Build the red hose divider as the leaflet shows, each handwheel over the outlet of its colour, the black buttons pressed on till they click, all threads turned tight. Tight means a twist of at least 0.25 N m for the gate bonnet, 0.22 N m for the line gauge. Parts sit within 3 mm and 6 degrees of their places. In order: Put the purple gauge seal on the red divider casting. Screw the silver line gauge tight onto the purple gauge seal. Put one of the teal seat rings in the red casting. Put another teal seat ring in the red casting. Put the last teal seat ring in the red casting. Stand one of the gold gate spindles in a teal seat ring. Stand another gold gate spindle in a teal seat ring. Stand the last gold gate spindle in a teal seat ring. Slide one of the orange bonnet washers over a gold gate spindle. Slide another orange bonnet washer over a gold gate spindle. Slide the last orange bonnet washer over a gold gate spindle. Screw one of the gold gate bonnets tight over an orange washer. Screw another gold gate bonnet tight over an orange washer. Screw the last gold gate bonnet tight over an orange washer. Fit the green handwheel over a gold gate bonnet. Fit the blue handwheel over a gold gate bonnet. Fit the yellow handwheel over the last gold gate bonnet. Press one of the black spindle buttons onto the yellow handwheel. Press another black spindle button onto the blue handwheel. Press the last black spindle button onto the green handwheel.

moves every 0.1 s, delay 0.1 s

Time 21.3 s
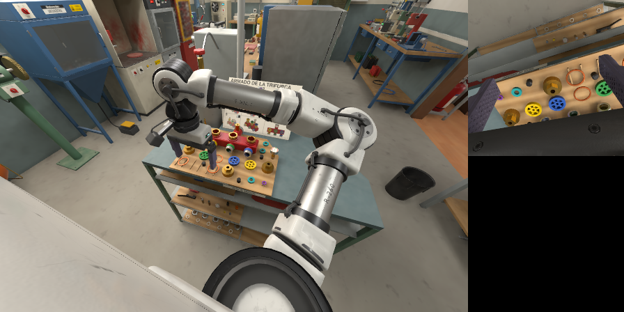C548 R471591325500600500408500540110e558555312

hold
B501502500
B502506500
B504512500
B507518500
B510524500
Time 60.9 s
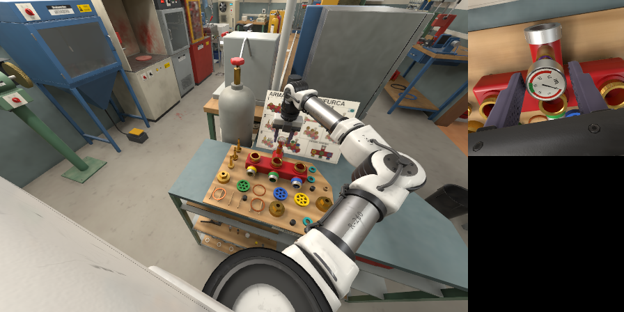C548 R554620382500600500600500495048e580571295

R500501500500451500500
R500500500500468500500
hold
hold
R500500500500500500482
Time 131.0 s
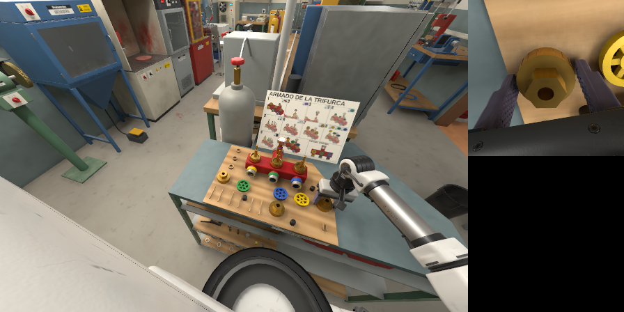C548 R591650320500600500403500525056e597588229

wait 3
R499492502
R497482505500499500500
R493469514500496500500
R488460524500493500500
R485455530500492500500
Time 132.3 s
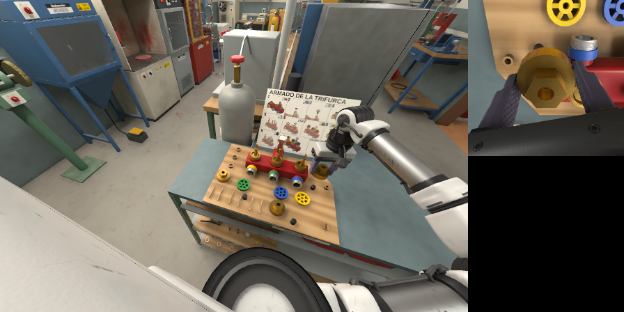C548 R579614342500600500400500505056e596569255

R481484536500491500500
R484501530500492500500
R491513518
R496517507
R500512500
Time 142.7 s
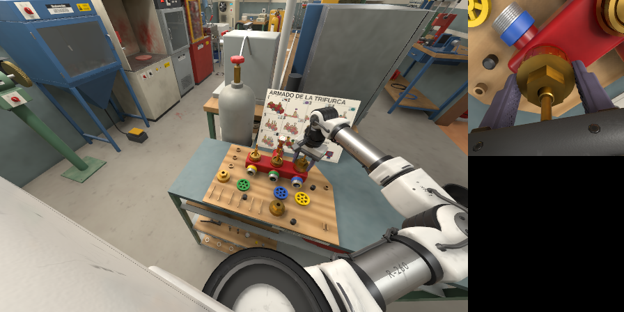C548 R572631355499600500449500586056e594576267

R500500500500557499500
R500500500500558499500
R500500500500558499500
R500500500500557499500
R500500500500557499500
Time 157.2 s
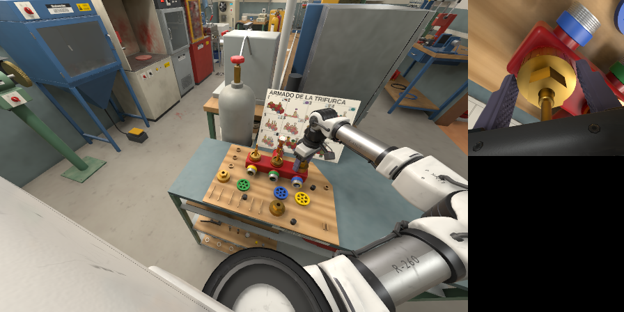C548 R572632355500600500417500445067e593565267

hold
R500500500500488500500
R500500500500467500500
R500500500500451500500
R500500500499445500500
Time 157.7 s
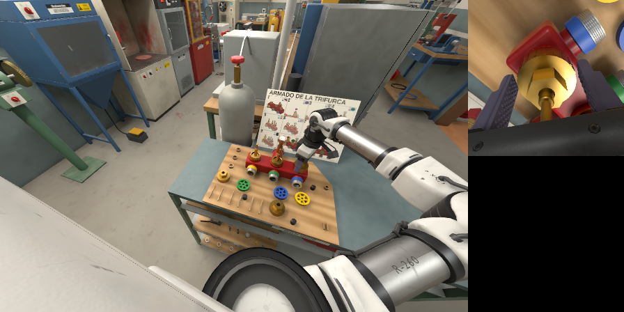C548 R572632355500600500454500411066e593566267

R499500500499456500500
R499500500500478500500
R500500500
hold
R500500500500500500479
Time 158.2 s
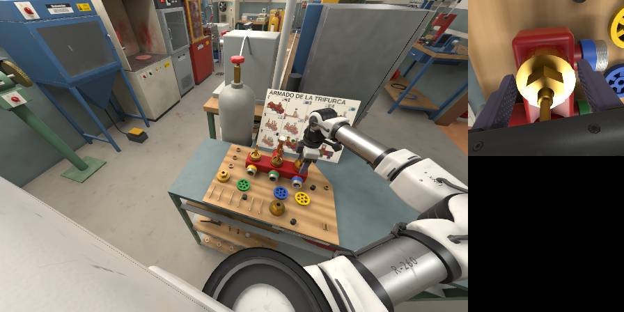C548 R572632355500600500482500402066e593567267

R500500500
hold
hold
hold
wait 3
R500500500500512500500
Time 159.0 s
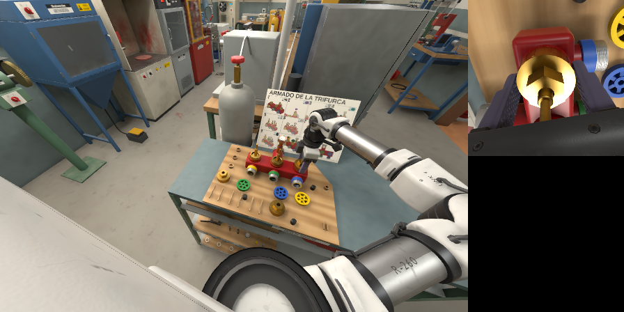C548 R572632355500600500482500402057e593567267

R500500500500533500500
R500500500500551500500
R501500500500558500500e499496500
R500500500500545500500
R500500500500524500500
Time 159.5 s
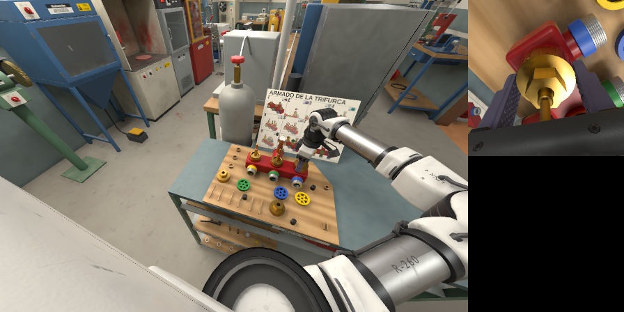C548 R572631355500600500425500434058e593565267

hold
R500500500500503500500
hold
hold
R500500500500501500510
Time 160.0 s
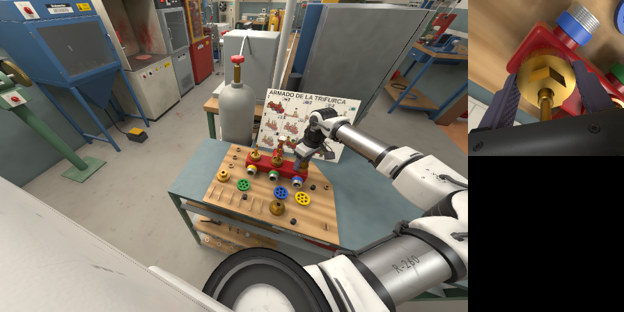C548 R572631355500600500417500444057e593565267

R500500500500501500509
hold
hold
hold
R500500500500500500500
R500495500500496500500
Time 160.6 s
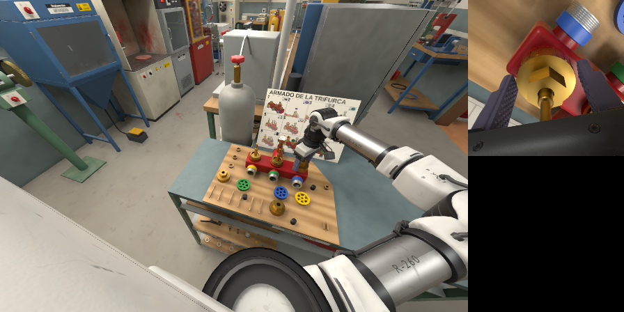C548 R572631355500600500417500444066e593564267

R500487500500488500500
R501485500500479500500
R500491500500471500500
R500498500500466500500
R500501500499464500500
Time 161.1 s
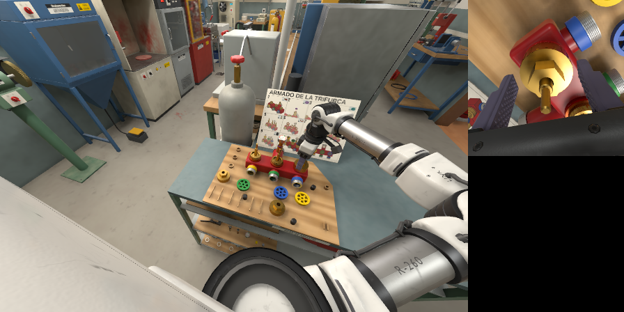C548 R572627355500600500451500413066e593564266

R500500500499471500500
R500500500500485500500
R500500500
hold
R500500500500500500460
hold
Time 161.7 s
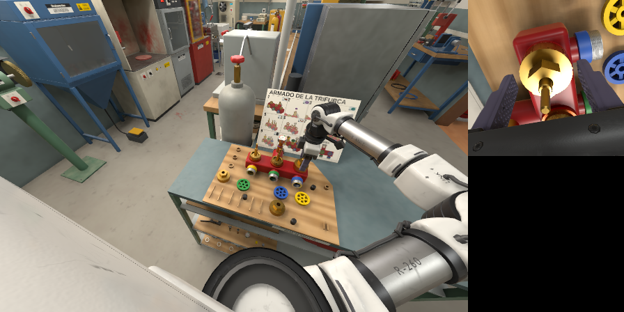C548 R572627355500600500469500405066e593565266

hold
hold
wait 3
R500500500500500500493
R500500500500502500504
R500500500500506500500
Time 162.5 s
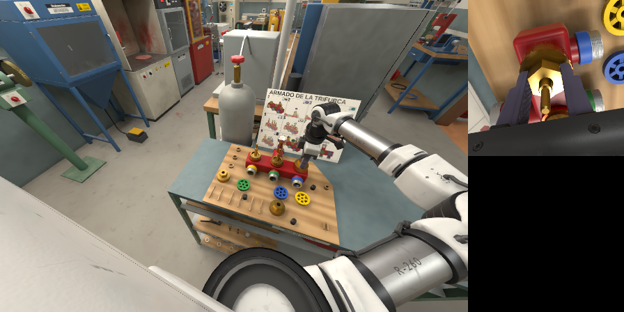C548 R572627355500600500469500405031e593565266

R500500500500509500500
R500500500500511500500
R500500500500510500500
hold
R500500500499504500490
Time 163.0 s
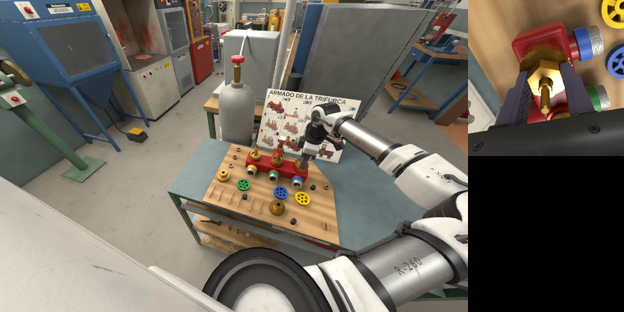C548 R572627355500600500459500409033e593564266

hold
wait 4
R500500500500503501511
hold
hold
hold
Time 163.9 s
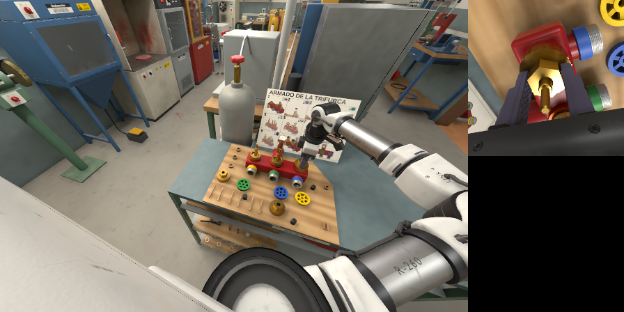C548 R572627355500600500458500409044e593564266

R500496500
R500489500500500500500
R499476499500497500526
R498463497500493500500
R493462491500484500500e499487493
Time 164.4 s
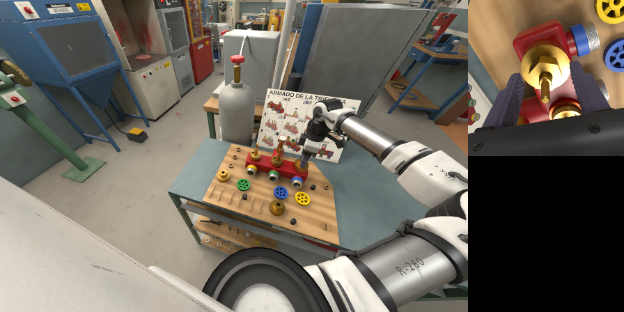C548 R572620354500600500460500409065e592560266

R488474484500471500500
R484490479500461500500
R482503476500456500500
R480512474499454500500
R480518474499453501500
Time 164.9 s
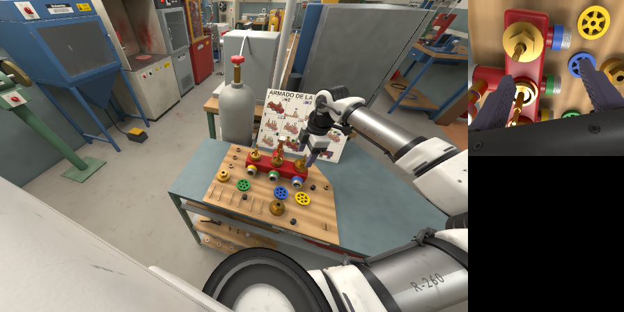C548 R564612345500600500519500402070e594561258

R480520474500453501500e507521484
R480520474500453501500e506522485
R480520474500452500500e504520488
R480520474500452500500
R480520474500453500500
